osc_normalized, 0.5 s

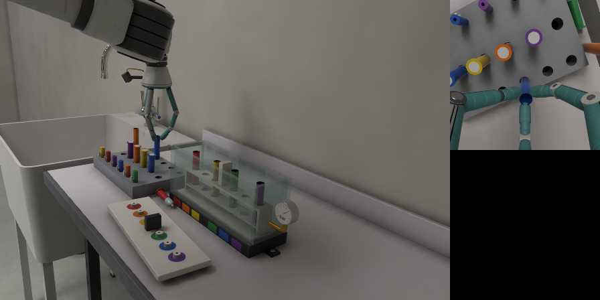R 631 -108 104, 0 0 -100, 94 33 0, 14, tips 0 -12 200, 12 7 200, -12 7 199. Base. Camera -109 -895 411, 77 56 -30, 60 -80 5

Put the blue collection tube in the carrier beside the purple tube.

[-0.009, -0.021, 0.413, 0.003, -0.001, 0.014, 1.00, 0.000, 0.020, -0.006, -0.025, -0.013, -0.010, 0.030, -0.018, -0.012, 0.000, 0.000, 0.000]
